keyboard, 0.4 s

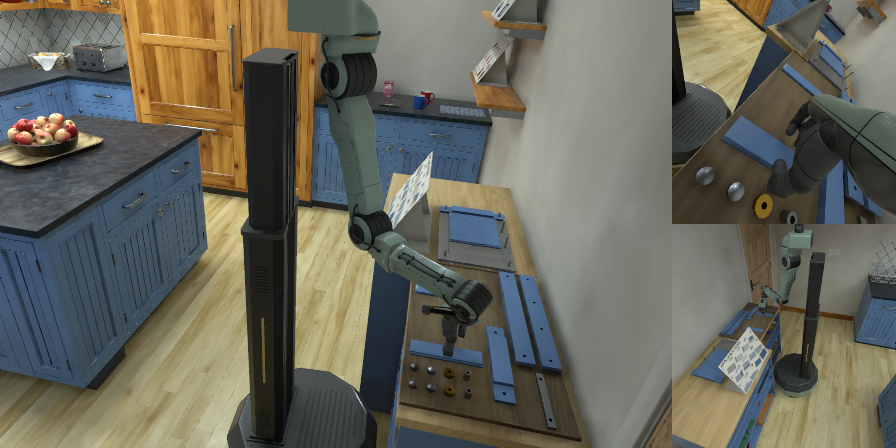R 351 868 943, -1 100 -7, 20 7 98, 30, tips 22 22 130, 22 90 132, 8 53 90, -13 48 79. Base. Camera 912, 3 48 88, 100 -6 0

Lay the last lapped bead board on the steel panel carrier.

> f31 s1 k1
